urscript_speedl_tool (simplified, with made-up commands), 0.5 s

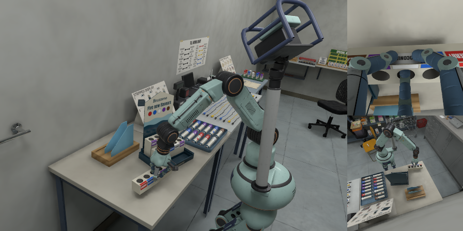R 0 760 966, -11 99 11, -95 -8 -30, 21, tips 0 -22 147, 20 9 147, -10 6 149. Base. Camera 853, 4 41 91, 99 -11 0

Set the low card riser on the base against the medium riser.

speedl(in_tool([-0.119, -0.127, -0.047, -0.03, -0.08, 0.20]), a=5)
rq_move(244)
set_thumb([0.000, 0.000, 0.000])
set_index([0.000, 0.000, 0.000])
set_middle([0.000, 0.000, 0.000])
set_base([0.000, 0.000, 0.000])
